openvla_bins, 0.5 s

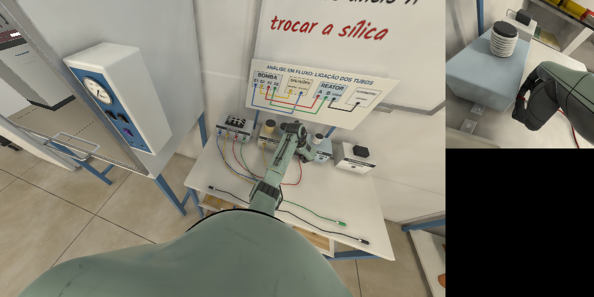R 454 47 882, 1 42 91, 89 41 -19, 0, tips 22 42 128, 25 67 130, 8 54 76, -14 52 68. Base. Camera 756, 0 -62 -79

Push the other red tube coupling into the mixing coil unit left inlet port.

130 123 132 140 134 126 0 126 128 127 128 128 128 128 128 128 128 128 128 128 128 128
